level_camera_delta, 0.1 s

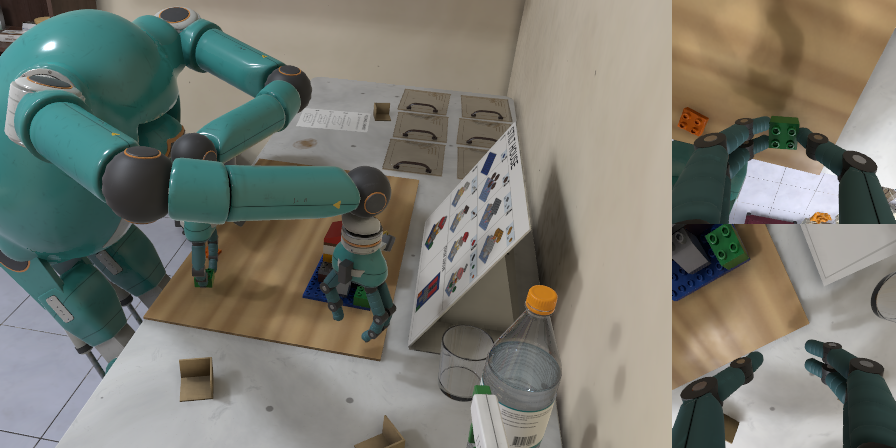R 58 659 779, -1 100 0, 81 1 -59, 45, tips 0 -32 145, 12 31 147, -12 31 147. L -208 685 928, 1 100 0, 3 0 -100, 25, tips 0 21 144, 12 -21 146, -12 -21 146. Base. Camera 739, 2 52 85, 100 -4 0

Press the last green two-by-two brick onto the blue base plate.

R500500500500500500499t500500500i500500500m500500500 L542495502500467500485t500473487i500523491m500522492 B500500500
